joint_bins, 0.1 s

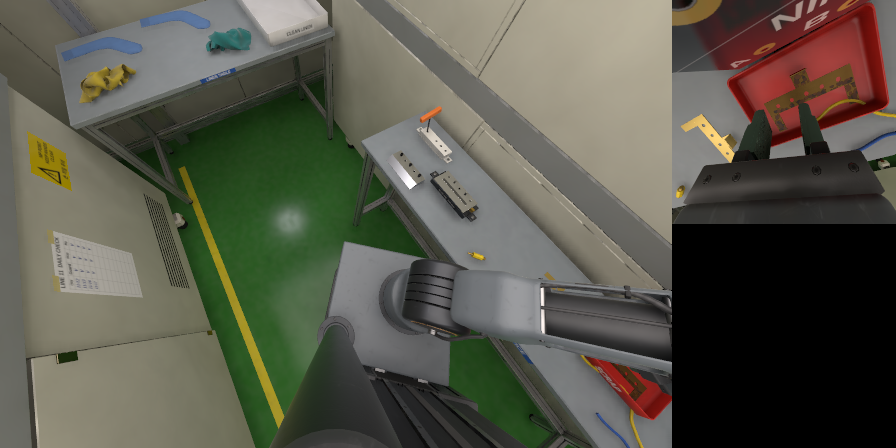R joints 95 35 99 19 33 -48, 49 -520 74, 16 -24 -96, -88 -48 -2, 36. Torso joints 516. Base. Camera -6 178 667, 35 8 -93, 22 -98 0

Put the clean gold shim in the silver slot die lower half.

121 118 143 109 121 177 98 128 128 128 128
